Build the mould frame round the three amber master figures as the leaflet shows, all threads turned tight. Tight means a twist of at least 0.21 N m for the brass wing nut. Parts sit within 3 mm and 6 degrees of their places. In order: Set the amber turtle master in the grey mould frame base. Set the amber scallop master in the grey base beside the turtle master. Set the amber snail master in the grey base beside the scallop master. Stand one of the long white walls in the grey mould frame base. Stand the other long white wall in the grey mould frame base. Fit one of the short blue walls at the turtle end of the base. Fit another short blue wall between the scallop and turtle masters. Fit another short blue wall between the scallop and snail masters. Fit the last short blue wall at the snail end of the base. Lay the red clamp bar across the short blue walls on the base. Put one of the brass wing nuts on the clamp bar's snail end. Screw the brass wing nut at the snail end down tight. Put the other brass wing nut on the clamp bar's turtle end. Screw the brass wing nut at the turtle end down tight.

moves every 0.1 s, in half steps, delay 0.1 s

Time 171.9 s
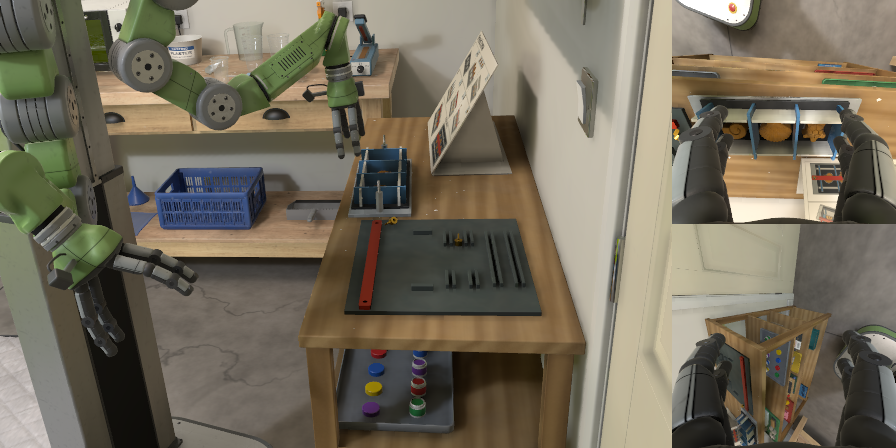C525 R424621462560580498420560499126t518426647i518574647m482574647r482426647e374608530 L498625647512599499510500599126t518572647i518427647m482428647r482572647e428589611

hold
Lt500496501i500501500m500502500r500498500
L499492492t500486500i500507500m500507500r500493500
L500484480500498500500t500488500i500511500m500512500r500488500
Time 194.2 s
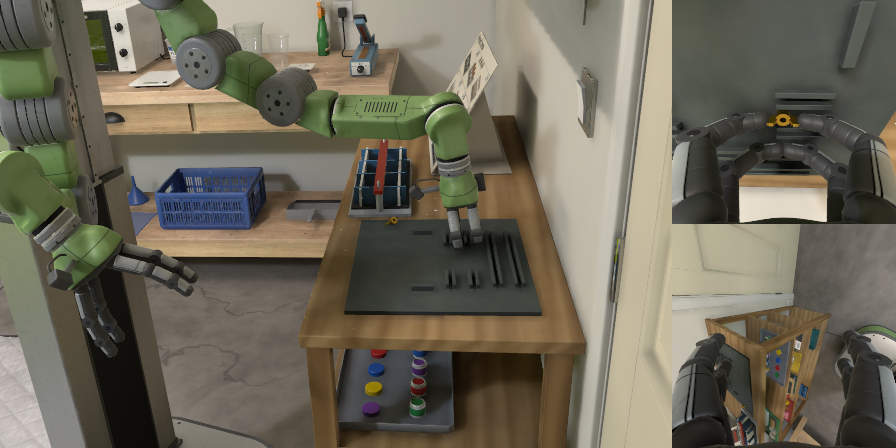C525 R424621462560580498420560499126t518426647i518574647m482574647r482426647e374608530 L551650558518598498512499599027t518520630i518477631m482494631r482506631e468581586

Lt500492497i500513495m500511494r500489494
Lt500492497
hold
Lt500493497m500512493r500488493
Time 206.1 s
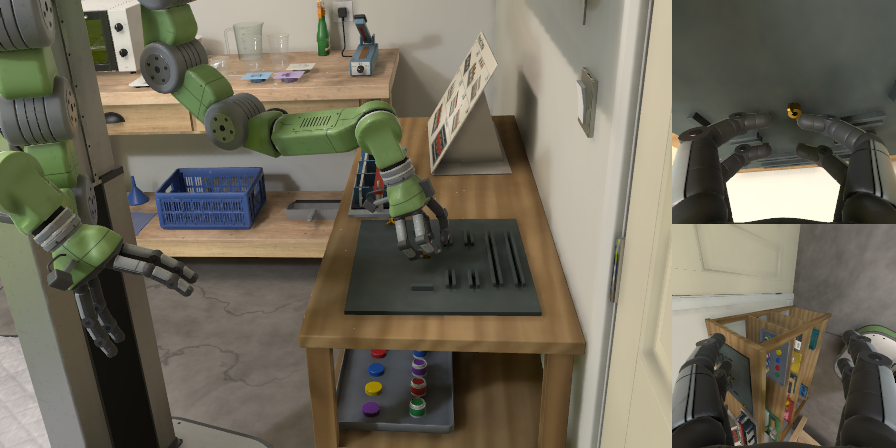C525 R424621462560580498420560499126t518426647i518574647m482574647r482426647e374607530 L533646543537591483542500591026t518521630i518479631m482479630r482521631e442593591

L497490500
L501490506
L504490511
L505490514
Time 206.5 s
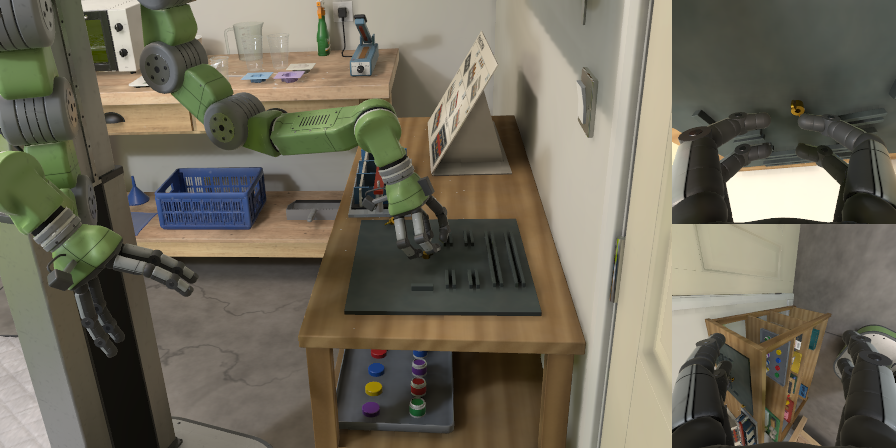C525 R424621462560580498420560499126t518426647i518574647m482574647r482426647e374607530 L533645543537591483542500591026t518521630i518479631m482479630r482521631e442593590

L505494516
L505496516
L503498512
hold
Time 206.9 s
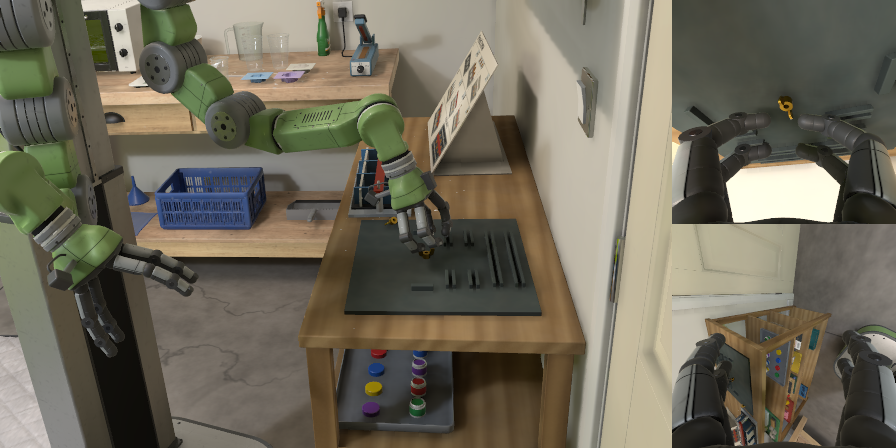C525 R424621462560580498420560499126t518426647i518574647m482574647r482426647e374607530 L534644546537591483542500591026t518521630i518479631m482479630r482521631e442592591

hold
L499498502
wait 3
L498506499512500524500
L501512496523500548500
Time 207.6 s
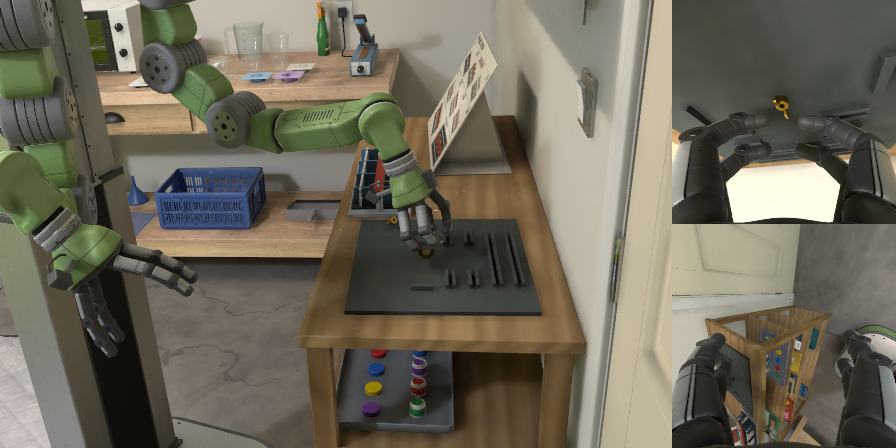C525 R424621462560580498420560499126t518426647i518574647m482574647r482426647e374607530 L534644546537591483542500591026t518521630i518479631m482479630r482521631e442592591

L504514495524500551500
L501518496520500543500
L498522499513500525500
L496520502504500508500
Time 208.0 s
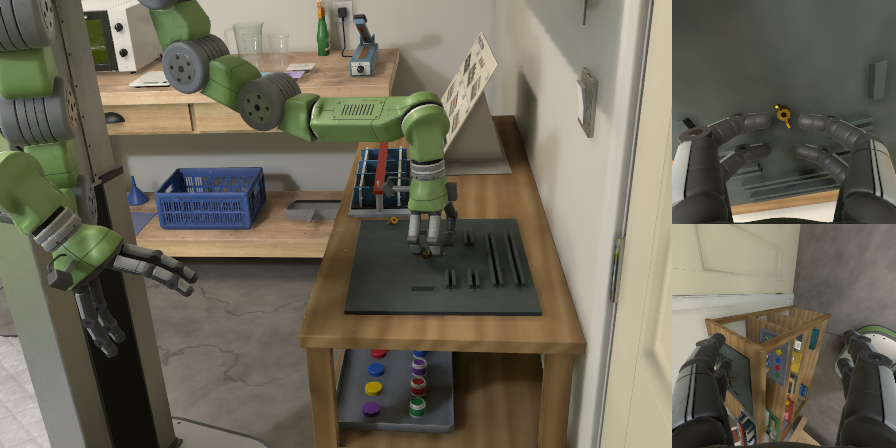C525 R424622462560580498420560499126t518426647i518574647m482574647r482426647e374607530 L534648546504600498542500591026t518521630i518479631m482479630r482521631e462580581

L495516504
L496510502
hold
hold
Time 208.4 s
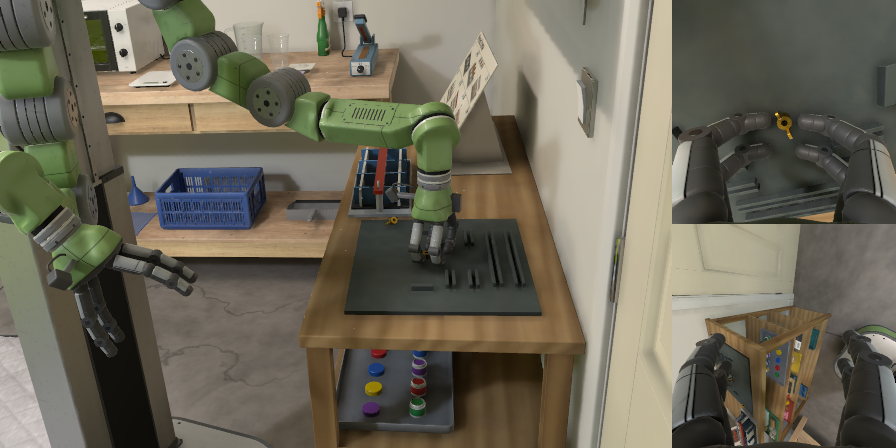C525 R424621462560580498420560499126t518426647i518574647m482574647r482426647e374607530 L533652546500600500542500591026t518521630i518479631m482479630r482521631e465579580

hold
hold
Lt500497500i500503500m500502500r500497500
Lt500495500i500505500m500504500r500495500
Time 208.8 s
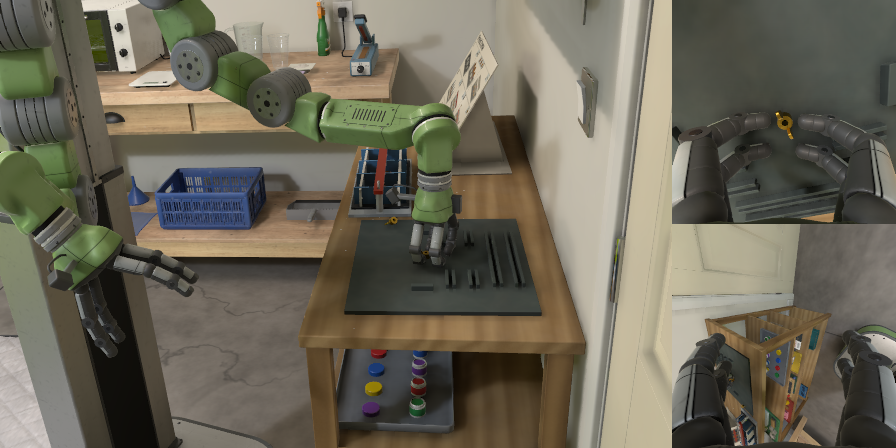C525 R424622462560580498420560499126t518426647i518574647m482574647r482426647e374607530 L534652546500600500542500591026t518521630i518479631m482479630r482521631e465579580

Li500505500m500504500r500495500
Lt500497501i500505500m500504501r500495500
Lt500498501i500505500m500504501r500495500
Lt500497500i500505500m500505500r500495500
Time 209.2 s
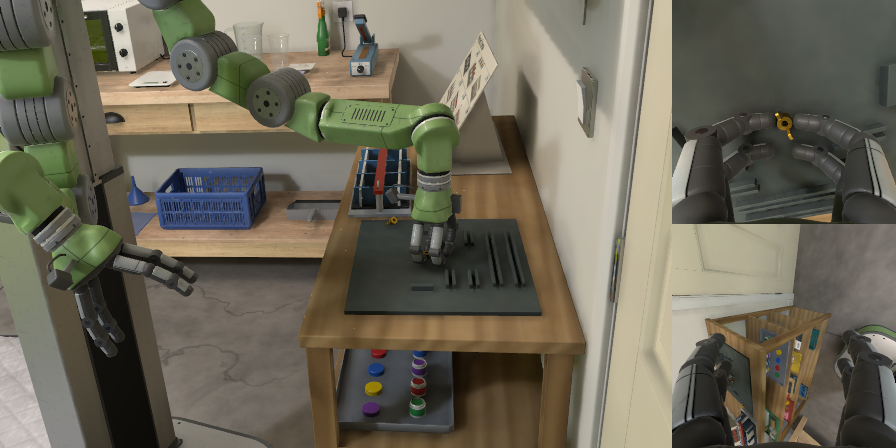C525 R424621462560580498420560499126t518426647i518574647m482574647r482426647e374607530 L534652546500600500542500591016t518516631i518484631m482483630r482516631e465579580

Lt500497500i500505500m500505500r500495500
Lt500501500i500501500m500505500r500495500
Lm500505500r500495500
Lt500501499i500500499m500505500r500495500
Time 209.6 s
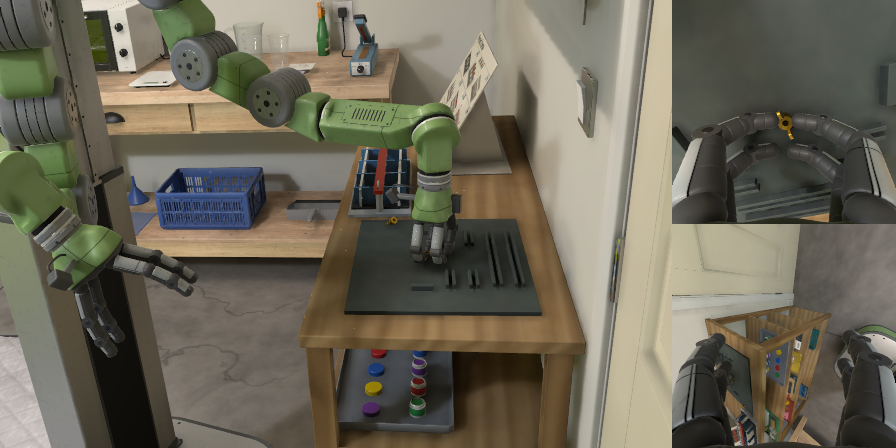C525 R424621462560580498420560499126t518426647i518574647m482574647r482426647e374607530 L534652546500600500542500591011t518515631i518487632m482488631r482511631e465579580

Lm500505500r500495500
Lt500498499i500502499m500501499r500499499
Lt500495498i500507497m500504497r500496497
Lt500492496i500511494m500509493r500492493
